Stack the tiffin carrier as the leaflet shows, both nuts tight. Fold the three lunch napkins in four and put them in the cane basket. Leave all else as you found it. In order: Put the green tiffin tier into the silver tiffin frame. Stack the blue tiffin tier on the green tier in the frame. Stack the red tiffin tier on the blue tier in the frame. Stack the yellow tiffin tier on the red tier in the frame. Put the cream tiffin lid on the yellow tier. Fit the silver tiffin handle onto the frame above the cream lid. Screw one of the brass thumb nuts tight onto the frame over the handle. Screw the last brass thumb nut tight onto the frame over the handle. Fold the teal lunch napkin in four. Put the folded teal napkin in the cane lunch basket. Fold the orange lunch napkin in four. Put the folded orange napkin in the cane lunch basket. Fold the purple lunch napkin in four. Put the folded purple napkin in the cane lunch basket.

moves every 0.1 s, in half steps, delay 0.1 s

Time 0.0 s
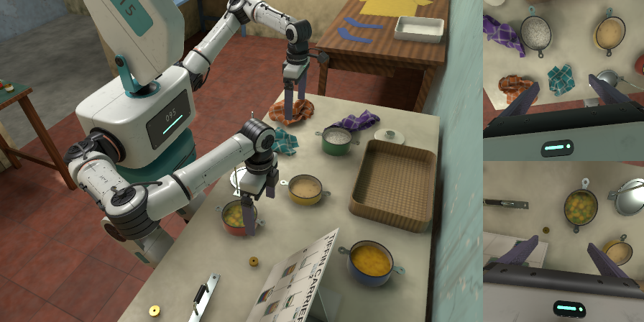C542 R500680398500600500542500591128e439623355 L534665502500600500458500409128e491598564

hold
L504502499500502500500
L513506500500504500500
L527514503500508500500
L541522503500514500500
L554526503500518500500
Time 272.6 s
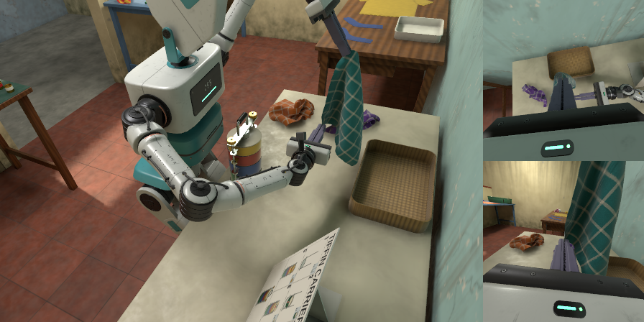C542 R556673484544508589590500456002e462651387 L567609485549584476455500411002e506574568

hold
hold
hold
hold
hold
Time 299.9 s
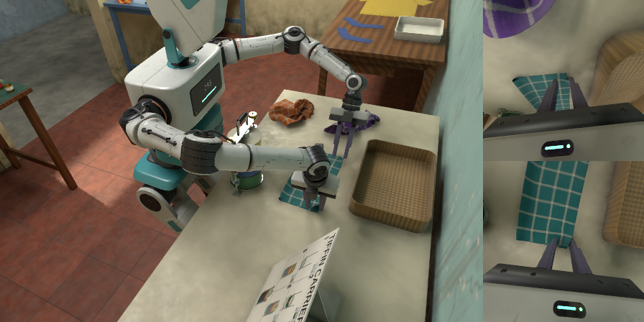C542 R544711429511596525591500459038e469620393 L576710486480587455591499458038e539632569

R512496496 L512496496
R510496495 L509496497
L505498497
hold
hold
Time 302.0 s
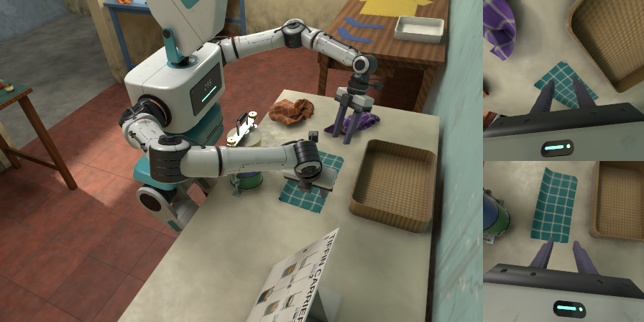C542 R539686423522588543589499455050e450615381 L574692490478595478544489411047e538621560

R477464486509500497500 L486494510503532491500
R475466485509502497500 L486498510503530491500
R472466482509502497500 L487498508504530489500
R468466481510502495500 L487500508504532489500e495482503
R468466481510502495500 L487504508506532489500e496486501
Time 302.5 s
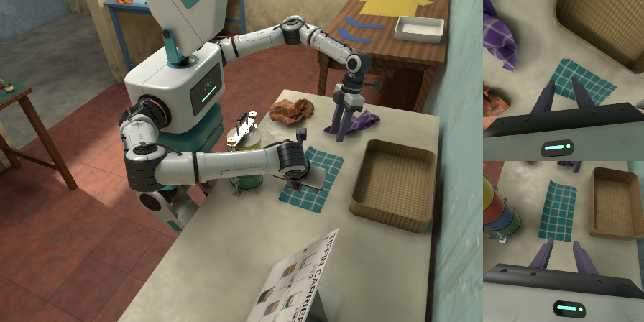C542 R532676418526583550589499454050e439616376 L570691492484598487513489401044e537617562

R466468480509500497500 L485508508506530489500e497490503
R467468479508500496500 L485508508504530489500
R463468477508502496500 L486510510503532491497
R461470477509502497500 L487514508503532491500
R461470477510502495500 L487516506504530489500
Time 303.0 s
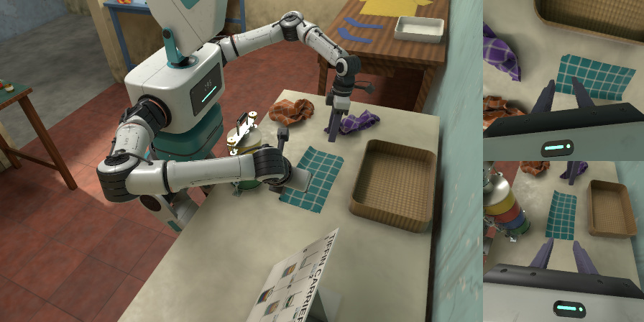C542 R521666412531576556588500452050e426619373 L566693495492600495479494402041e537616564

R461472479510500495500 L487516506506528489500
R463476479508500496500 L488516504505526491500
R468480481507502498500 L491516503503522492500
R477484486 L495512503502516494500
R485490493 L497506503501510496500
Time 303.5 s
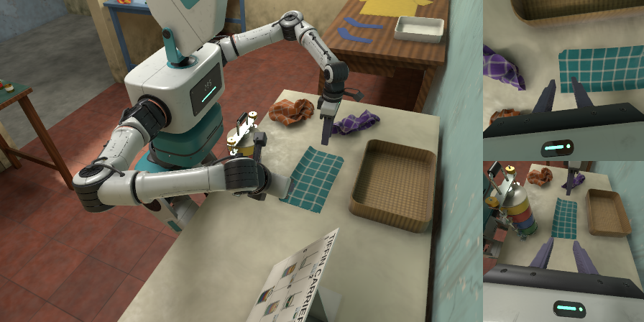C542 R513660406535571561587500451050e415622371 L563697496500600500458500409041e537616565

R495496496
hold
hold
hold
L501504498
L503512499497500501500
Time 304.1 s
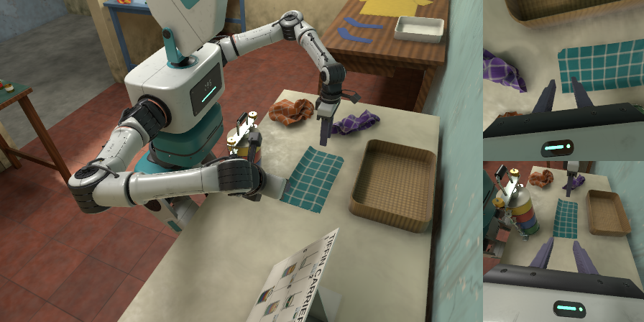C542 R512659406534571561587500451050e415622371 L563698496501600500455500410041e537616565

L503522499497502503500
L503532499495502503500e503512503
L503538499495502503500
R500500500501500498500 L503540499495502503500
L503538499495502503500
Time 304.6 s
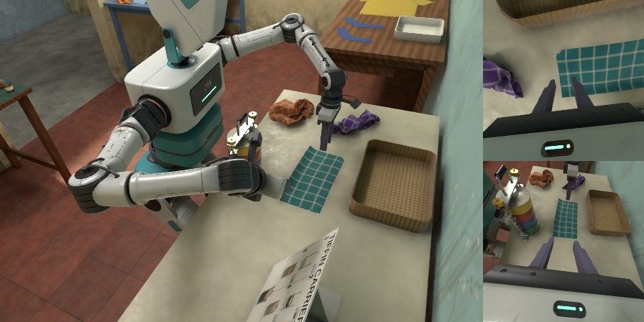C542 R512659406534571561587500451050e414622371 L563706495498600496454496411041e538621566

L503532499495502503500
L503524499
L500518500
L500512500
L500510500
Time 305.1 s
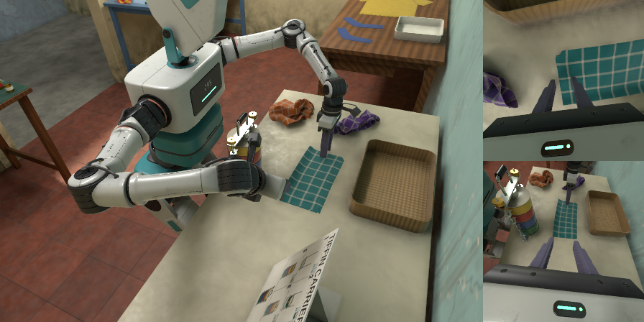C542 R512659406535571561587500451050e414622371 L564713495497600494453493412041e539625566

hold
L500504500
hold
hold
L499504497500500500493
L497504495500500500488
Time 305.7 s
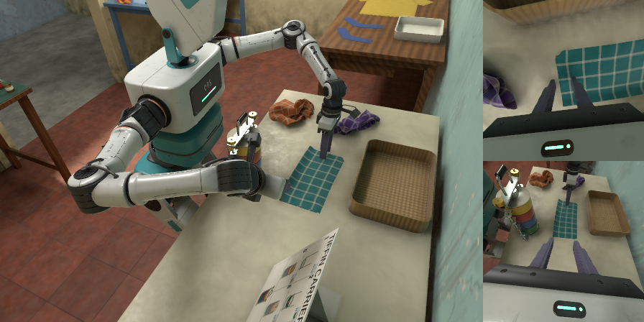C542 R512659406535571561587500451050e414622371 L564714495497600494453494412041e539625566

L497504495
L496504492498500499483
L494504492497500501500
L494504492497500503494
L493504489
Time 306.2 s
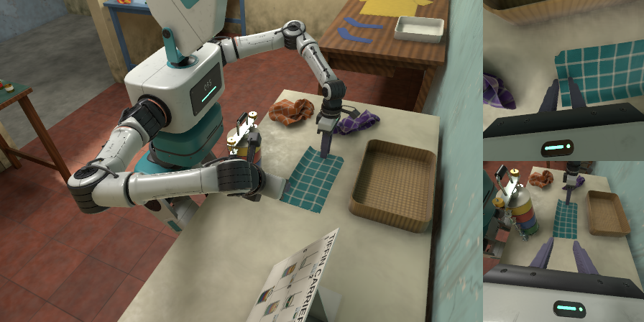C542 R512659406535571561587500451050e414622371 L563714494497600494453493412020e539625565

L493504489496500501493
L493502489
L496502492497500503493
L494502492497500503493
L494506494
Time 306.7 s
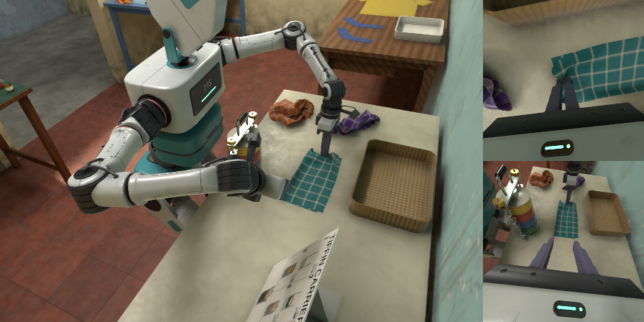C542 R512659406535571561587499451050e414622371 L562713492496600491454490412007e539625565

hold
L497506497
hold
hold
hold
L501506504
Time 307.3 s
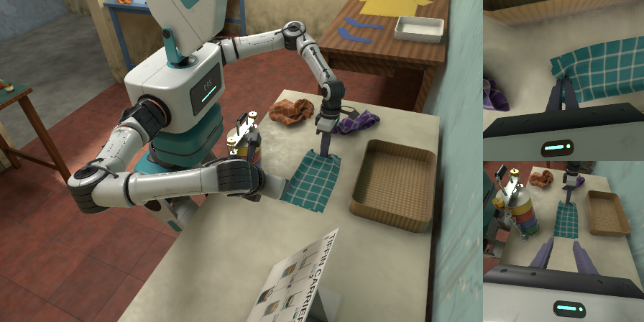C542 R512659406535571561587500451050e414622371 L562713491496600491454490412007e539625565

L504506508
L504506512
L506504515
L508504515e499494504
L508504515
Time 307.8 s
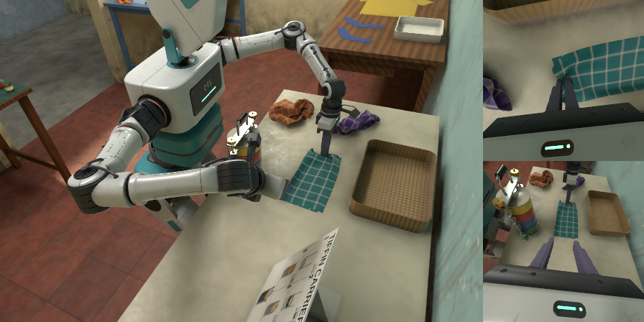C542 R512659406535571561587500451050e414623371 L563713494496599491453490412007e539625567

R500500500 L508504515
L508504515
L506504515
L504504512503500499509
hold
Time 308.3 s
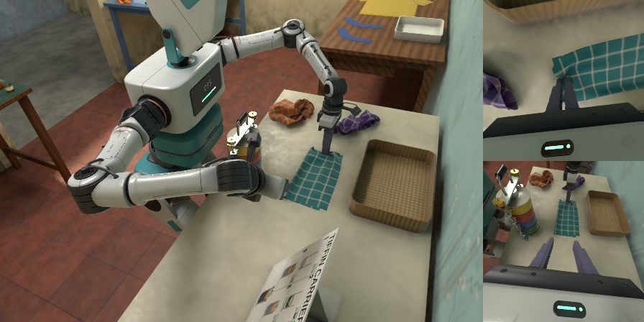C542 R511659406535571561587499451050e414623371 L564713496496600491453490412007e538625569

L501500504502500501513
L501494503
L500486500
L499480497
L498476493503500499505
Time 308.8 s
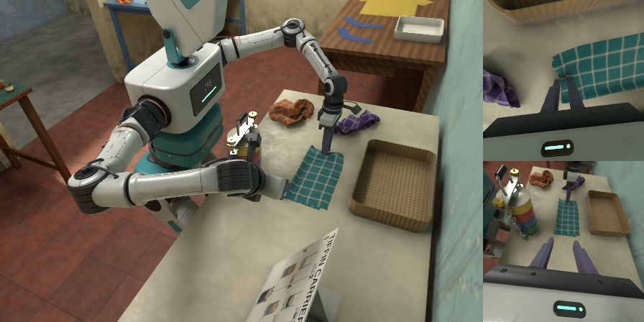C542 R512659406535571561587500451050e414623371 L565711497496600492453491412020e538624569

L492468485
L487460475503500499500
L484462467503500499500
L479470461504500499505
L477476454503500499500e496476454
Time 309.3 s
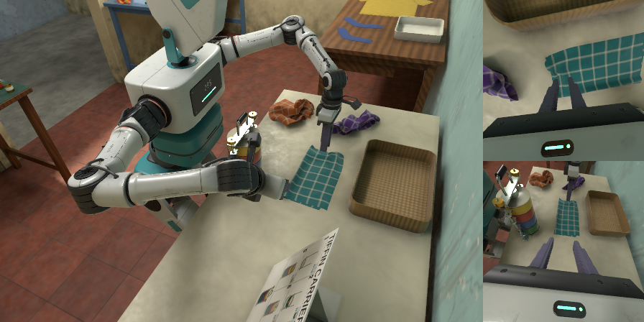C542 R512659406535571561587500451050e414623371 L561702489497600495453494412030e538619562

L474482451503500497503e495480452
Re501492503 L472490451e497490453
L473496449503500499503
L475500449503500499500
L473506453503500499503
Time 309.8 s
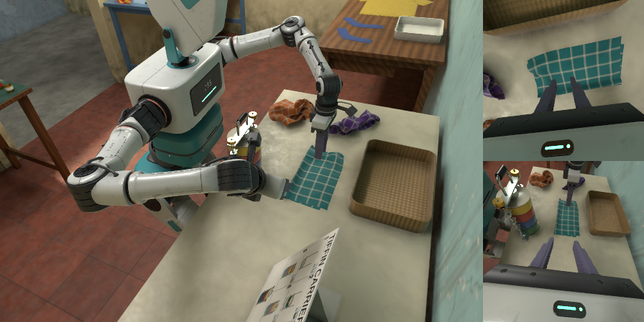C542 R512659406535571561587499451050e414622371 L554699475499600498453497412036e536616549

L477508456503500499500
L480512464503500499500
L485512474503500499500
L492510485
L496504492
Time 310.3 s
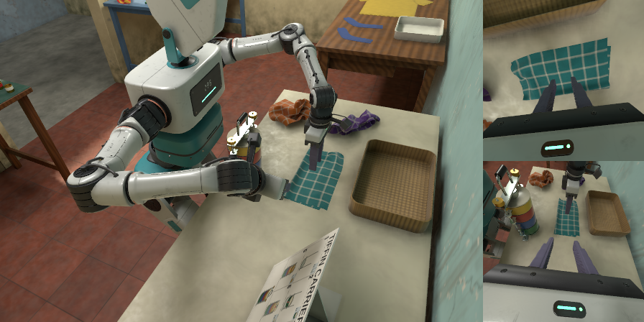C542 R512659406535571561587500451050e414622371 L549702467500600500453500412039e535618539

hold
L500500500
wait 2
L501504503
L503508503501498498503
L504516506
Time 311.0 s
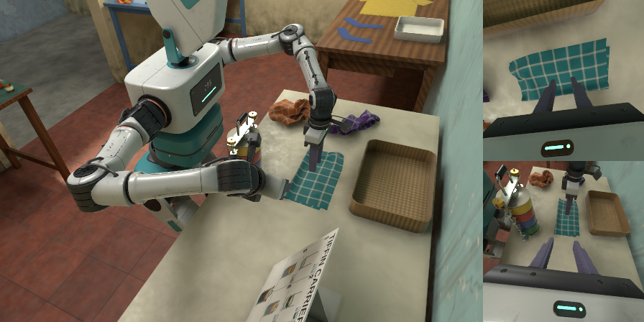C542 R512659406535571561587500451050e414622371 L549702467500600500453500412039e535619539

L504524506500498500505
L506530508e503510503
L508530509500496500500e503508505
L506524506e503510503
L504522506e503510499
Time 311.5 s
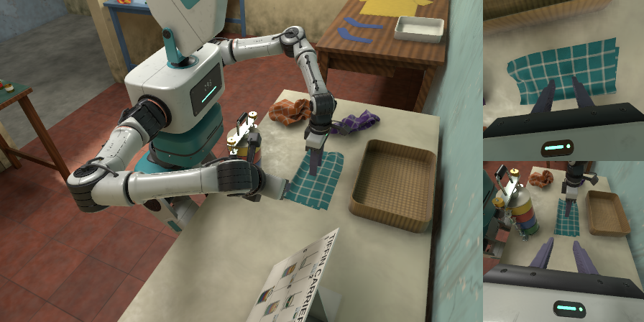C542 R512659406535571561587500451050e414621371 L550709469501600500456500410044e536621540

L501518503
L500514500
L500510500
L502508501
L500506500
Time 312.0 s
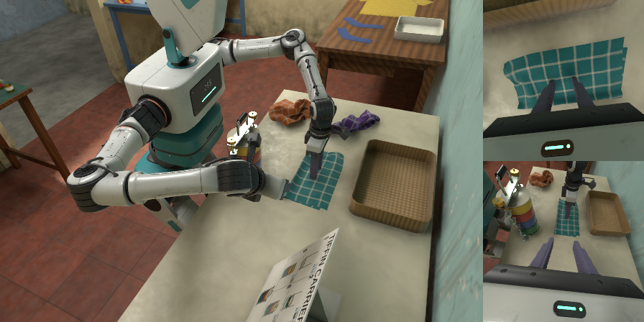C542 R512659406535571561587500451050e414622371 L551713469501600500456500410044e536623539

L500504500
hold
L500502500500500500495
hold
hold
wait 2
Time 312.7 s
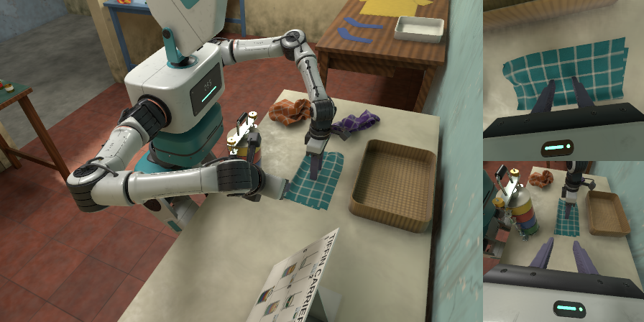C542 R512659406535571561587500451050e414622371 L551714469501600500456500410039e536624539

hold
L499502502500500500495
hold
L500502500
L500502500500500500495
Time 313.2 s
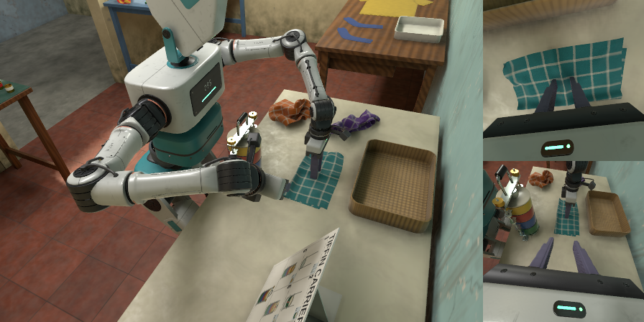C542 R512659406535571561587500451050e414622371 L551714469501600500456500410034e536623540

hold
hold
hold
L500502500502500501494
hold
hold
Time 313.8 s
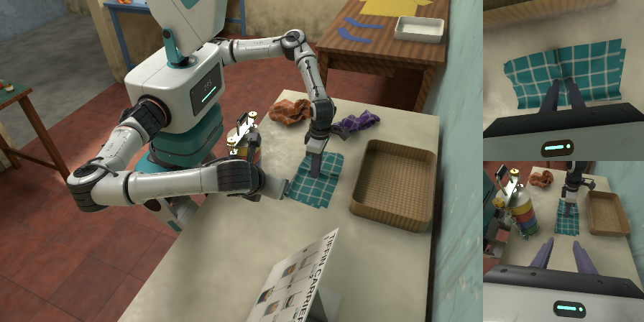C542 R511659406535571561587500451050e414622371 L551714469501600500456501410023e536624539

L500502500500500500495
hold
L500502500500500500494
hold
L502502501500500500494
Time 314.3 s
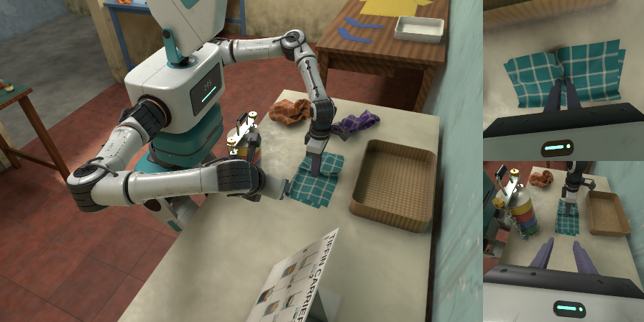C542 R511659406535571561587500451050e414622371 L551714469500600500456500410013e536624539

L502502501500500500494
L499502502500500500495
hold
hold
hold
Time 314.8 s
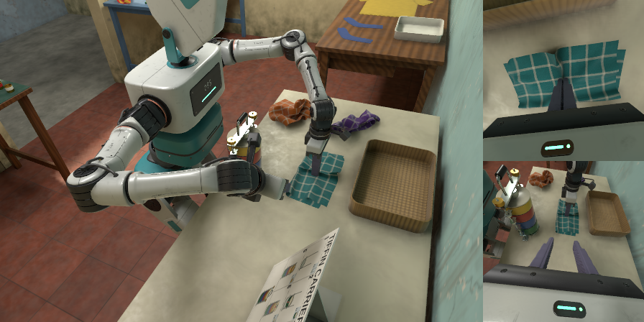C542 R512659406535571561587500451050e414622371 L551714469500600500456500410002e536624539

L500496500
L500490500
L500482500
L500480500
L503480499
L503480499
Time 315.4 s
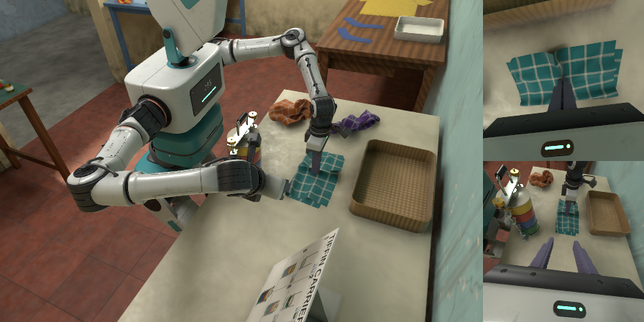C542 R512659406535571561587500451050e414622371 L551710469500600500456500410002e536622540

L500482500
L500486500
L500492500
hold
hold
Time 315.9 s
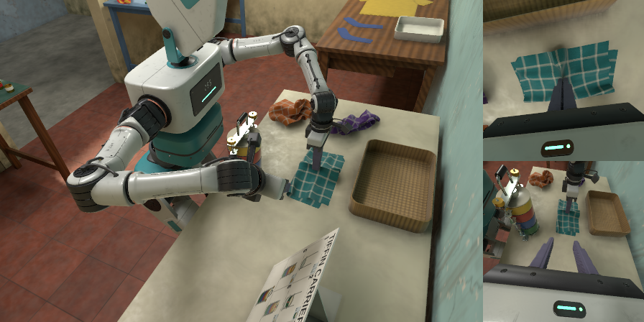C542 R512659406535571561587500451050e414622371 L551707469500600500456500410002e536620540

L497500501
L496502501
L494504500500502500500
L491508501
L491510501500502500500
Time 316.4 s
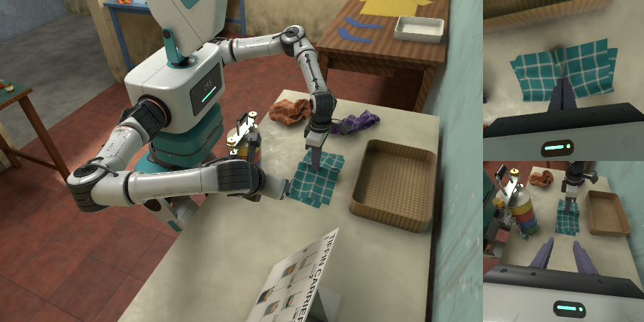C542 R512659406535571561587500451050e414622371 L549707469500600500455500411002e536621541

L493512502500504500500
L496514501
L496516501500502500500
L496518501500502500500e499502496
L497518501500502500500
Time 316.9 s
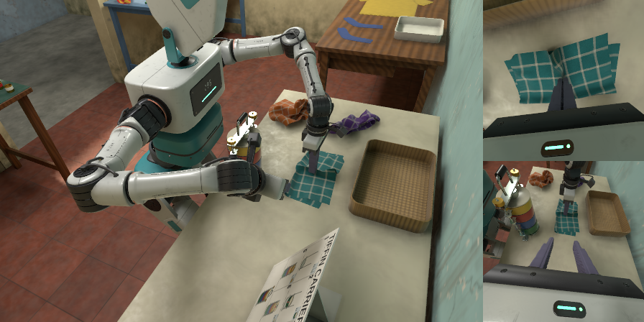C542 R512659406535571561587500451050e414622371 L548712470500600500453501412002e536622540

L498516499500502500500
L500514500500502500512
L500508500
hold
hold
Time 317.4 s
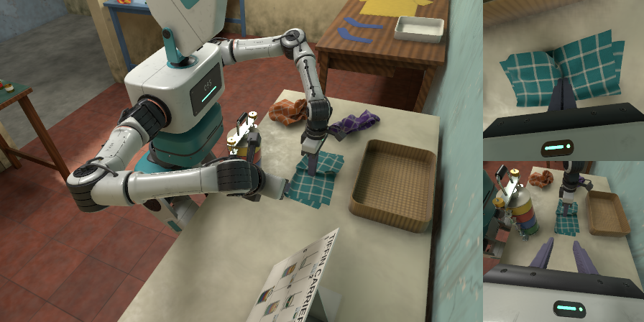C542 R511659406535571561587499451050e414622371 L548714470501600500452500412014e536623540

L500504500500500500508
hold
L500504500500500500509
hold
L500504500500500500508
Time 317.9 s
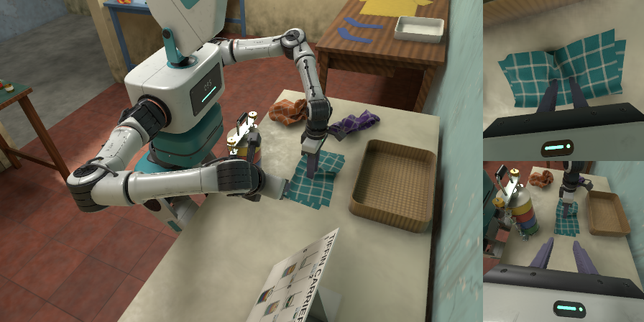C542 R511659406535571561587500451050e414622371 L548714470501600500452500412037e536623540

hold
L500504500500500500509
hold
L498504499500500500506
hold
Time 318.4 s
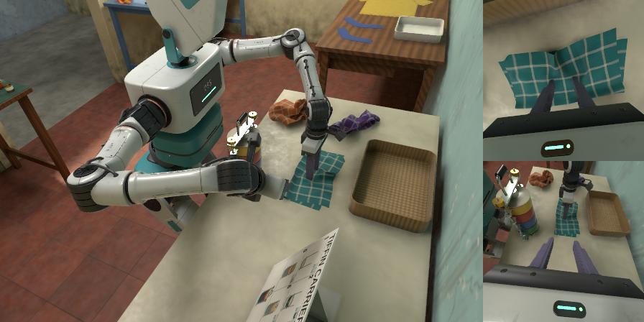C542 R511659406535571561587500451050e414622371 L548714470501600500452500412051e536623540

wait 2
L500502500
L500496500
L500488500500500500497
L500482500
L500478500
L500476500
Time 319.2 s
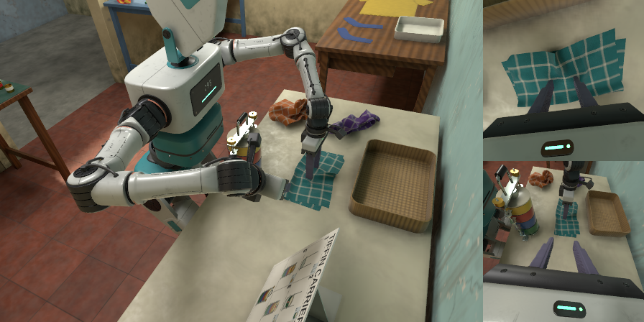C542 R512659406535571561587500451050e414622371 L548711470501600500452500412052e536621541

L500476500
L500480500
L500484500
hold
L500498500
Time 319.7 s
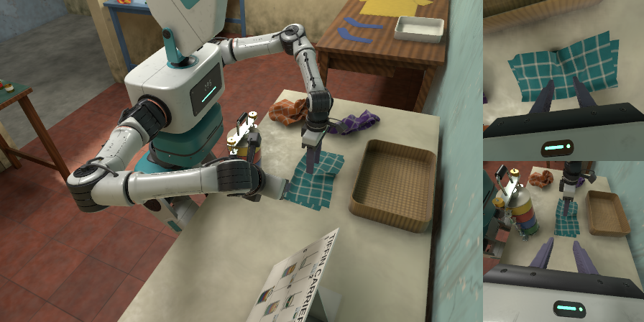C542 R512659406535571561587500451050e414622371 L548706470501600500452500412048e536619542

hold
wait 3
L503496497500500500514
L507492492500500500528
L513488485
L520486484500500500532
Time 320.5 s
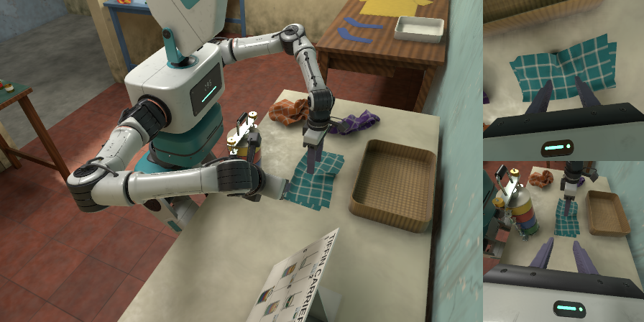C542 R512659406535571561587500451050e414622371 L550704468501600500452500412076e536619540

L522488484
L520490484500498500508e493498477
L521494482
L518498483
L518504485
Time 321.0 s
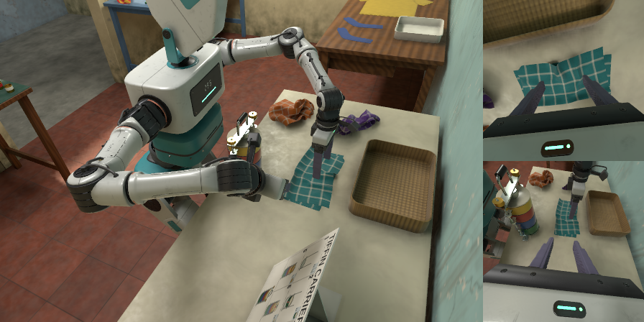C542 R511659406535571561587500451050e414622371 L555702463500600500453500412098e534620534

L517506487
L515512488500498500500
L514518490
L511522491
L509526492
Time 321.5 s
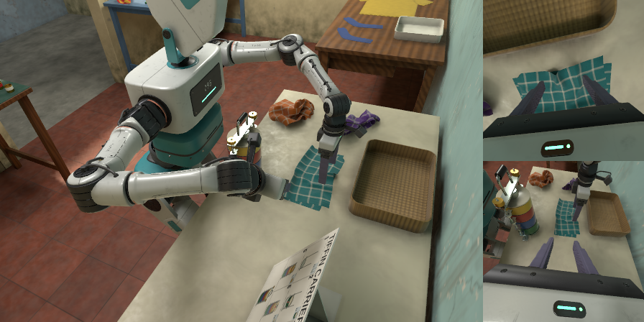C542 R512659406535571561587500451050e414622371 L559706460500600500453500412098e533625529

L506532494
L506536496
L505532497500498500500
L503522499
hold
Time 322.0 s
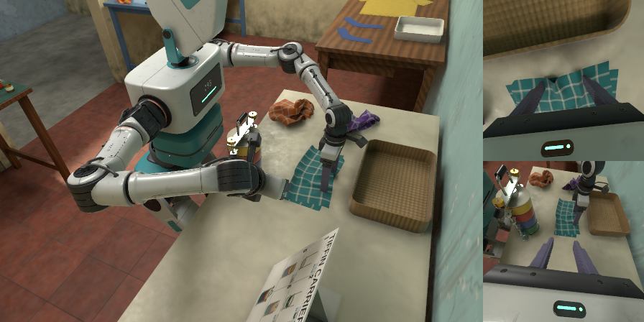C542 R512659406535571561587500451050e414622371 L561714459500600500454500411098e533630527

L500502500501500498507
L500502500
L498502499500500500515
L499502497
L499502497500500500522
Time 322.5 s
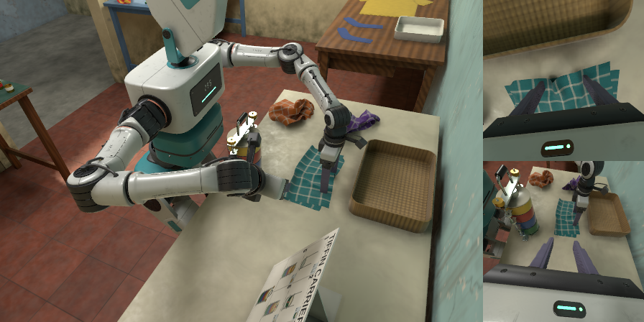C542 R512659406535571561587500451050e414622371 L561714459501600500454500411113e533630527

L497502497
L499502497500500500507
L499502497
L499502497
hold
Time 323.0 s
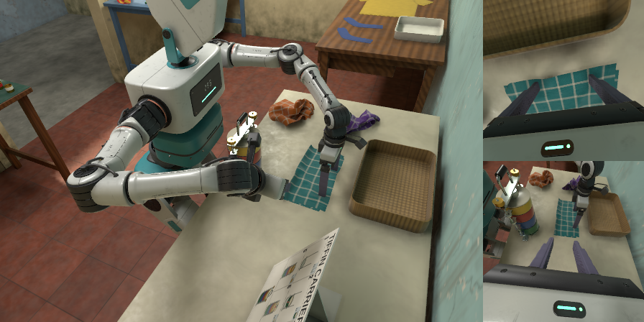C542 R511659406535571561587500451050e414622371 L560714458501600500454500411128e533630527

L498500499
L498492499
L497482501e499484502
L497472503e499474504
L496466505500500500471
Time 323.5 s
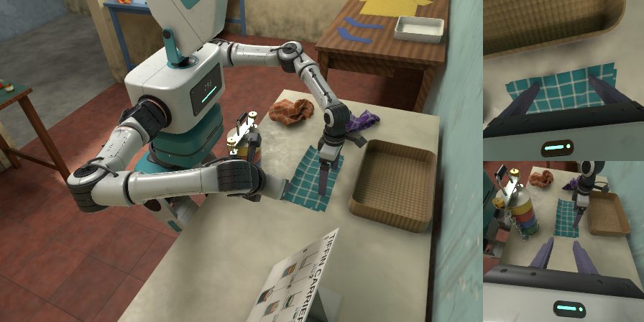C542 R512659406535571561587500451050e414622371 L560710458501600500454500411128e532627527

L491468508
L486474510502500501460
L485478512
L482482515500500500460
L479486518500500500465
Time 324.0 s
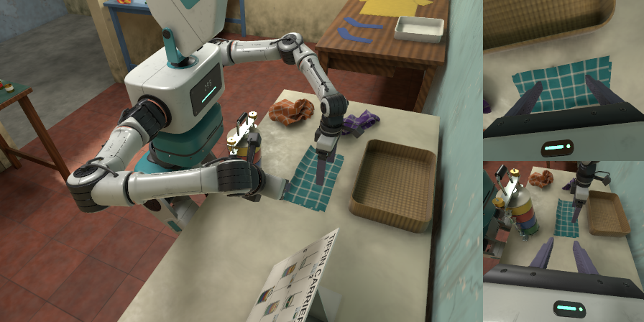C542 R512659406535571561587500451050e414622371 L556703461501600500454501411090e533621532

L477490520499500502480
L478496516
L483498513
L491500509
L497500503
